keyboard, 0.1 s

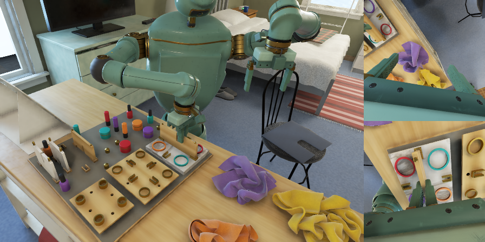R 28 547 659, 0 100 0, -65 0 -76, 7. L 282 341 680, 0 100 0, 99 0 10, 110. Camera 634, 3 58 81, 100 -5 0

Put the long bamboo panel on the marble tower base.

R> z15
